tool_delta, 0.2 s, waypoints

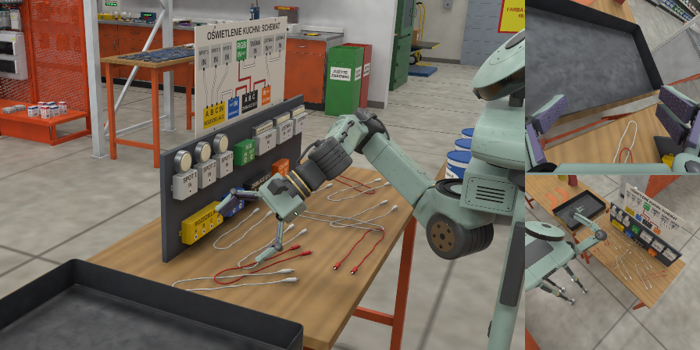R -35 501 1072, -75 63 -21, -61 -51 61, 120. Base. Camera 729, 1 32 95, 100 -3 0

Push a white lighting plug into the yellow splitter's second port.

R394539510505462527501 B500500500
